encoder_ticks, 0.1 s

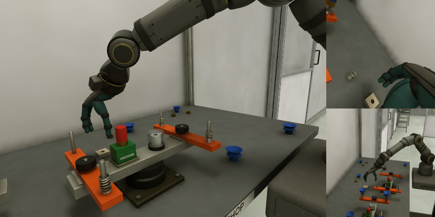R joints -38 35 4 80 -27 32 41, 513 357 92, -2 2 -100, 95 31 -1, 64, tips 13 1 105, 18 77 106, 4 78 106. Torso joints 519. Base. Camera 58 506 247, 76 -61 -23, -63 -77 -6
1621,2449,2093,2963,1743,2417,2519,64,13,1,105,18,77,106,4,78,106,519,0,0,2048

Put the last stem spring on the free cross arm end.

1563,2612,2072,2743,1735,2485,2579,64,13,1,105,18,77,106,4,78,106,519,0,0,2048
